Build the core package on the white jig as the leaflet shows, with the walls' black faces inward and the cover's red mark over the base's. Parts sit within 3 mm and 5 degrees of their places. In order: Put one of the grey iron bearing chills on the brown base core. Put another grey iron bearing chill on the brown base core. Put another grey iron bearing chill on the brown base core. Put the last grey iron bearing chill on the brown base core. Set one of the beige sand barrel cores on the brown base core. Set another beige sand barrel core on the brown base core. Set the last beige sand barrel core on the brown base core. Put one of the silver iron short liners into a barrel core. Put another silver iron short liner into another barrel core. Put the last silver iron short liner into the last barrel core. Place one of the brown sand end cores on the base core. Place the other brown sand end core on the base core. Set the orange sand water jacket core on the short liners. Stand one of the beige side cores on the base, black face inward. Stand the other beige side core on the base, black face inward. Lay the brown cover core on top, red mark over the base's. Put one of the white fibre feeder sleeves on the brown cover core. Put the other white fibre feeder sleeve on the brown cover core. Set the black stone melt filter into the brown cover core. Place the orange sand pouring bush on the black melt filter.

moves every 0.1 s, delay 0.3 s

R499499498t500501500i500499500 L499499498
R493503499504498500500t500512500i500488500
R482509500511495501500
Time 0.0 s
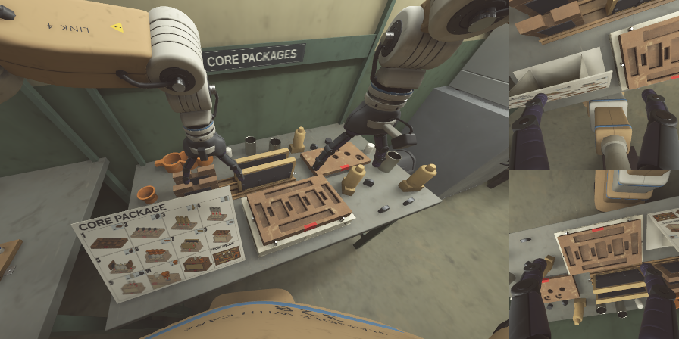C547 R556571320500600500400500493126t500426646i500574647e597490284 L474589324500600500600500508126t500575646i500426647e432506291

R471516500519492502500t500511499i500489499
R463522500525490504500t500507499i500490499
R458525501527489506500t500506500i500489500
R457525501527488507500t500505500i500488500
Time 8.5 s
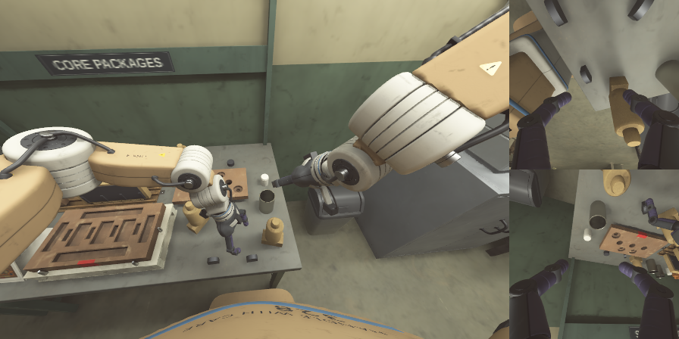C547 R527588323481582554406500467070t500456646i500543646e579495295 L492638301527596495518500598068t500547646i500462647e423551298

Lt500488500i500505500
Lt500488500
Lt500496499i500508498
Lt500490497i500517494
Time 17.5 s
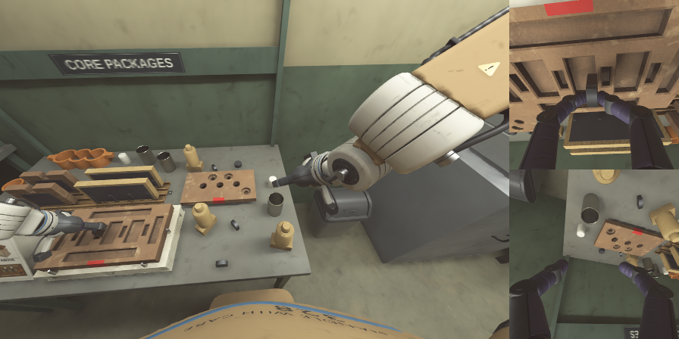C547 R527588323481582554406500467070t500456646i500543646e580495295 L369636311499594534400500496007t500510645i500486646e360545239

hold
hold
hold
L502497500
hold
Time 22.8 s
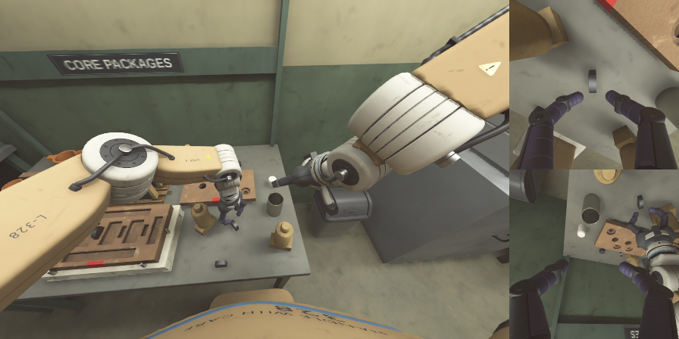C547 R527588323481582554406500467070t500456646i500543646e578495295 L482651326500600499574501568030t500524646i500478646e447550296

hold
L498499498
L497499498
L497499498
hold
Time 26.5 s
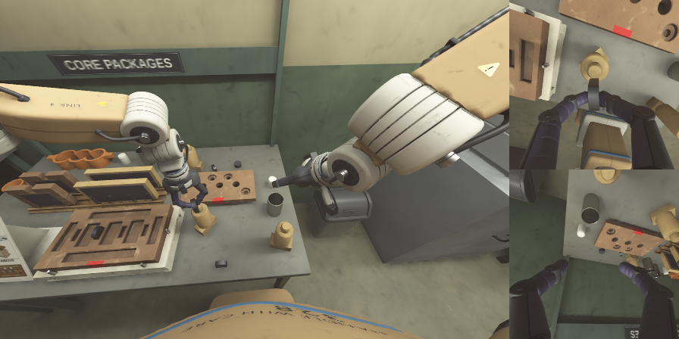C547 R527589323481582554406500467070t500456646i500543646e579495295 L450616321501600501592499538007t500512645i500488646e411525295

L441507488499510500500e463502475
L443513489500510501500e468505476
L450523490500510501500e474512480
L460532492500510500500e482523487
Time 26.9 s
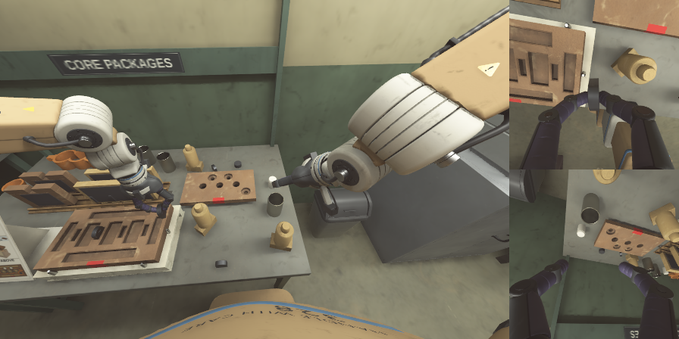C547 R527589323481582554406500467070t500456646i500543646e579495295 L428617318500600501597500526007t500512645i500488646e391524285

L474536495500508501500e489528494
L488531497500505501500e497522501
L497518498
L500505499
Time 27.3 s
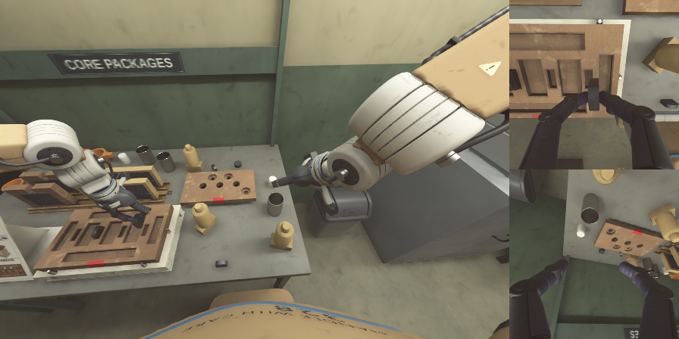C547 R527588323481582554406500467070t500456646i500543646e579495295 L405629314501600500599499510007t500512645i500488646e380529277

L502499499501500500500
hold
L501499499
L503504499499500503500
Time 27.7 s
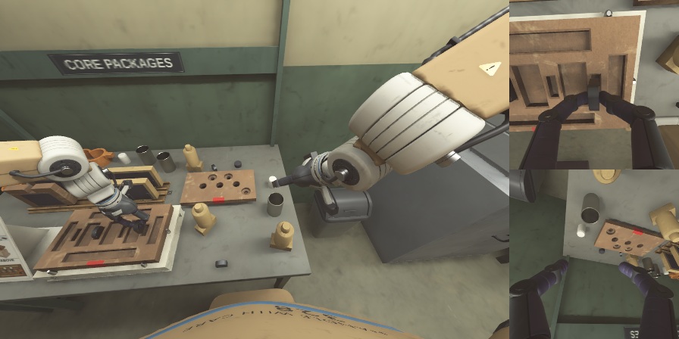C547 R527588323481582554406500467070t500456646i500543646e579495295 L403636314500600500600500507007t500512645i500488646e379535277

L505509500498500505500
L504511500
L502509500
L501508498
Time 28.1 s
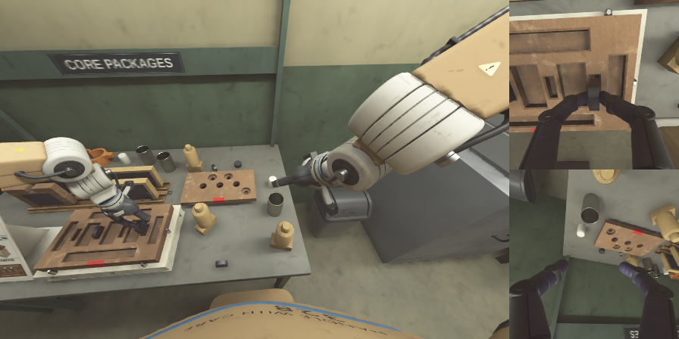C547 R527588323481582554406500467070t500456646i500543646e579495295 L404638314498600499600502507007t500512645i500488646e380535278

L501507498
L501504499
hold
hold
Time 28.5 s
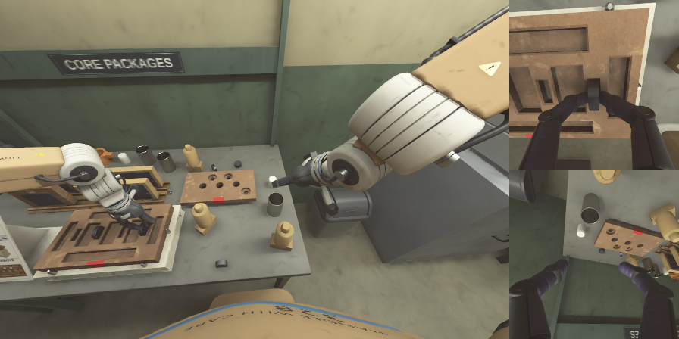C547 R527588323481582554406500467070t500456646i500543646e579495295 L404643314496600498600504507007t500512645i500488646e382538280

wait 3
L502498499
L503498499
hold
L503498500
hold
hold
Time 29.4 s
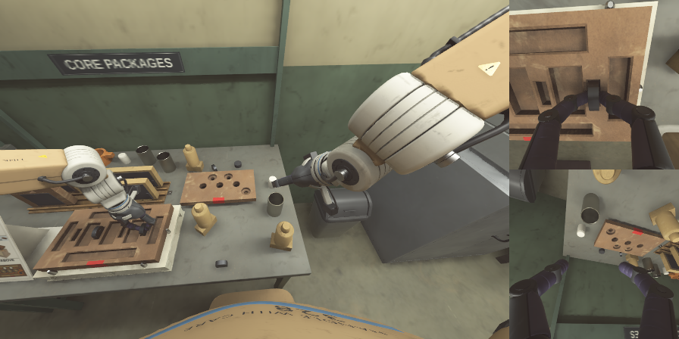C547 R527588323481582554406500467070t500456646i500543646e579495295 L404643314496600498600505507007t500512645i500488646e383539280

L503499499500500500500t500484492i500526486
Lt500497499i500505498
Lt500502500i500499500
Lt500504500i500497500
Lt500507500i500495499
Lt500506501i500495500
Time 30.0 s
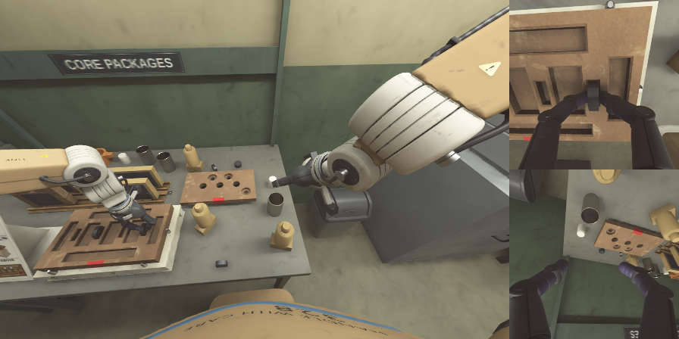C547 R527588323481582554406500467070t500456646i500543646e579495295 L405643314495600498600505507009t500512645i500487646e383539281

L501499499i500495500
L501496499t500502501i500498500
L500484499
L502471498500498500500t500504500i500498500
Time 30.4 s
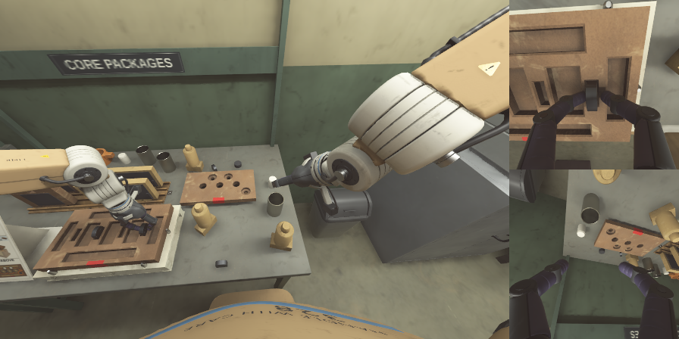C547 R527588323481582554406500467070t500456646i500543646e579495295 L405644314496600498600505507018t500517645i500482646e383539281

L517468495498490499500
L535475493495483499500t500503500
L549489492494479498500
L557502491494477497500
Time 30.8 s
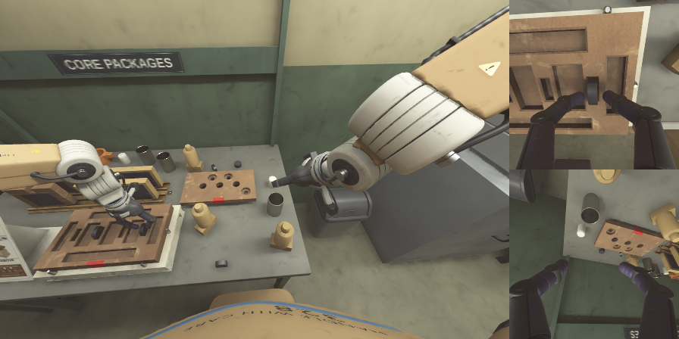C547 R527588323481582554406500467070t500456646i500543646e579495295 L405640314496600498600505507024t500520646i500480646e382536280

L560509490494476497500
L560512490494476496500
L560513489495476495500
L558513489495476495500
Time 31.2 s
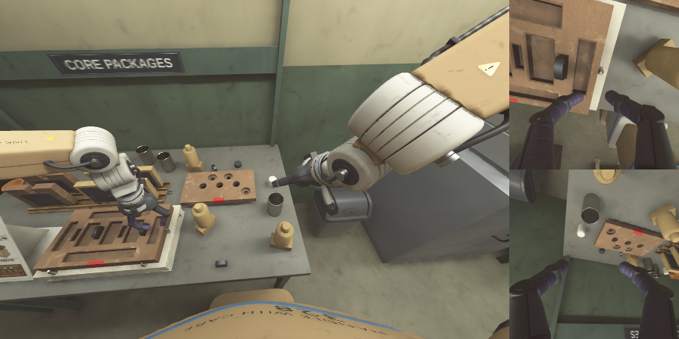C547 R527588323481582554406500467070t500456646i500543646e579495295 L423633311500600491593503535029t500523646i500478646e389536286

L557512489496476495500
L557513490497476494500
L559513490497476494500
L558513489497477494500
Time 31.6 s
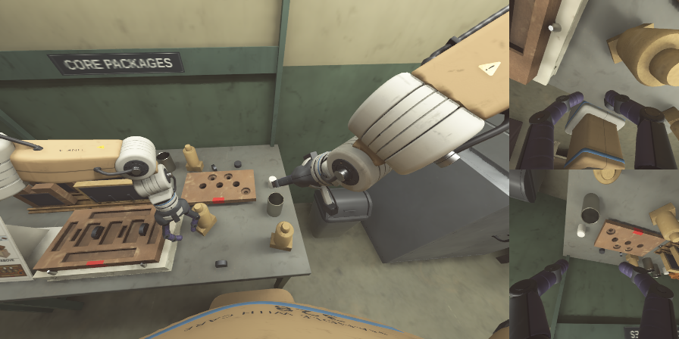C547 R527588323481582554406500467070t500456646i500543646e579495295 L448639306510598485576502565029t500523646i500478646e401545292

L556512489498477493500
L552512490499479494500
L545510491500483495500
L534507493501489497500
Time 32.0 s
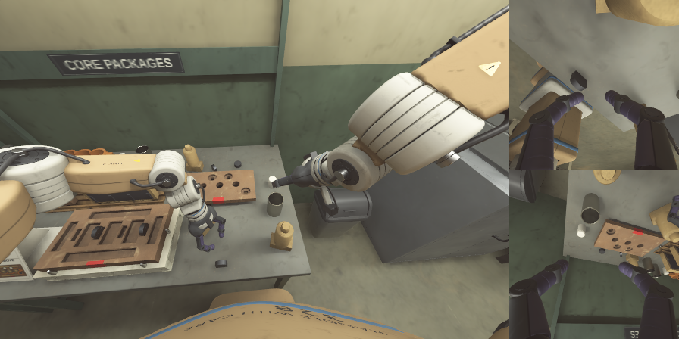C547 R527588323481582554406500467070t500456646i500543646e579495295 L470644303521597485553502585030t500523646i500478646e411555294

L519503496501494498500
L507500498
hold
hold
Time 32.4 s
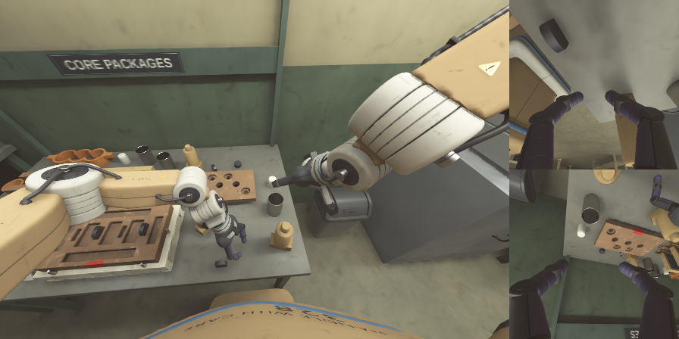C547 R527588323481582554406500467070t500456646i500543646e579495295 L490649299532594490529501596030t500523646i500477646e420564294

L499499499500500500500
L499499499
B500500504
B500500517
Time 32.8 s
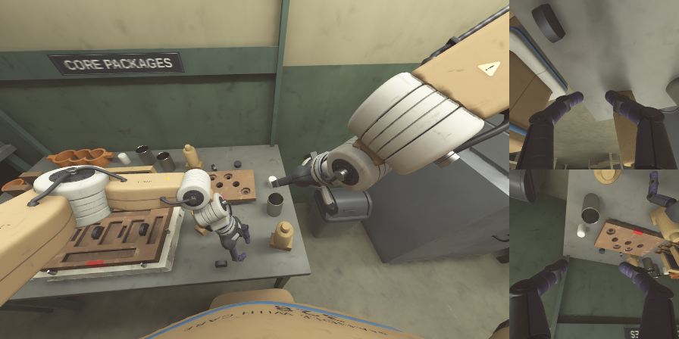C547 R527588323481582554406500467070t500456646i500543646e579495295 L494650299533594492526500597030t500523646i500477646e421565294

B499500534
B498500550
B498500562
B498499568
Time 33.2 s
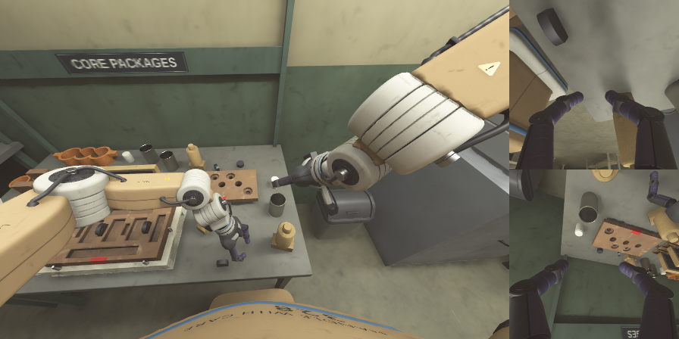C547 R527588323481582554406500467070t500456646i500543646e578495295 L493650299533594491526500597030t500523646i500477646e421565294

B498499568
B499500561
B499500551
B499500534
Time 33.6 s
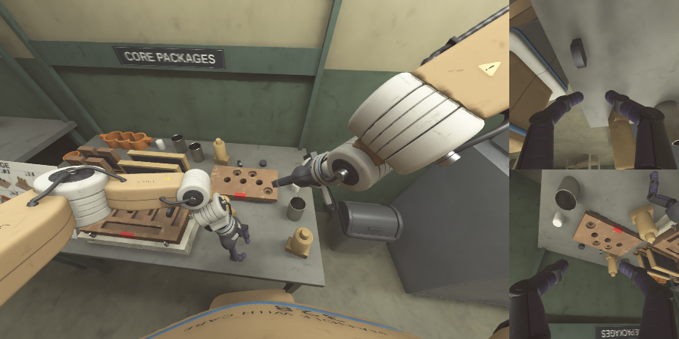C547 R527588323481582554406500467070t500456646i500543646e580495293 L493650299533594491526500597030t500523646i500477646e423565295

B499500517
hold
hold
hold
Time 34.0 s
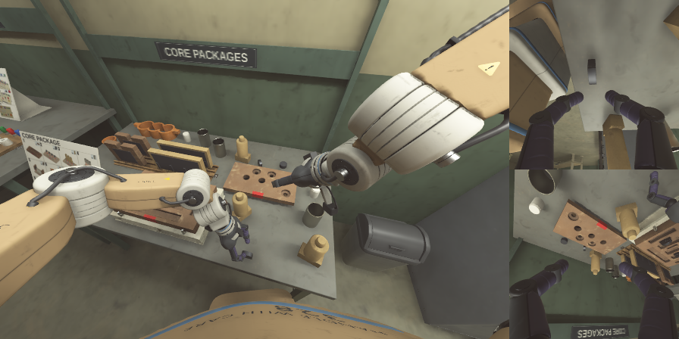C547 R527588323481582554406500467070t500456646i500543646e579495294 L493650299533594491526500597030t500523646i500477646e422565294

hold
hold
L500510499
L500521499500499500500
L501526499
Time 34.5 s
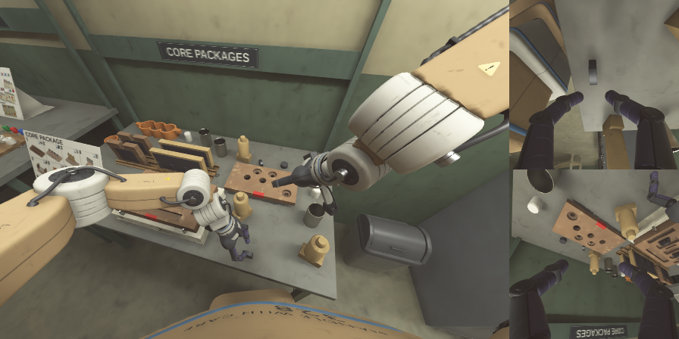C547 R527588323481582554406500467070t500456646i500543646e579495295 L493650299533594491526500597030t500523646i500477646e421565293

L502524498t500496500i500505500
L503518498
L502511498t500496500i500505500
L501506499t500496500i500505500
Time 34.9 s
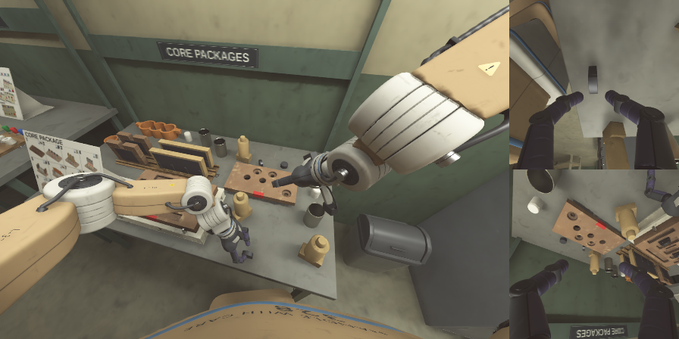C547 R527588323481582554406500467070t500456646i500543646e579495295 L494657299533594491525500597030t500523646i500477646e423569292

L500502499t500496500i500505500
Lt500496500i500505500
Lt500496500i500502500
Lt500496500i500499500
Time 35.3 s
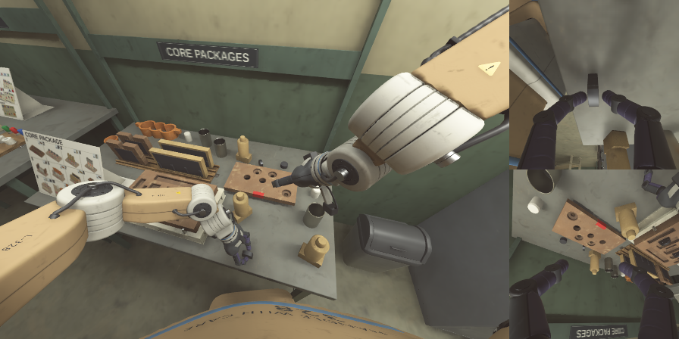C547 R527588323481582554406500467070t500456646i500543646e579495295 L495663298533594491525500597019t500519646i500483647e425572291

Lt500496500
Lt500496498i500511496
L500498499500499500500t500486493i500528487
L500491499500498500500t500477486i500540475
